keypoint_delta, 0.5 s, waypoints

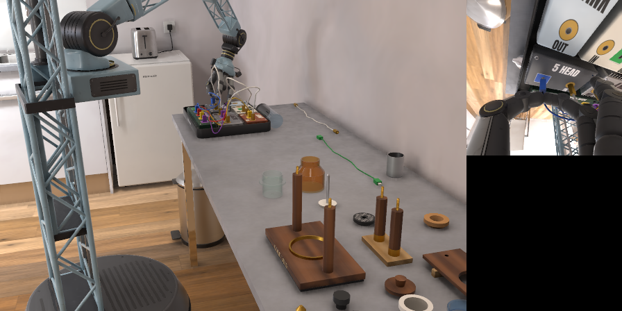R -108 509 2233, -38 87 -31, 54 -6 -84, 0, tips 0 -12 158, 30 95 176, 0 6 161, -30 95 176. Base. Camera 599, -1 33 94, 100 3 0

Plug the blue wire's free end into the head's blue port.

R481487488522513520522515520t500507496i500501500m500487492r500500500 B500500500
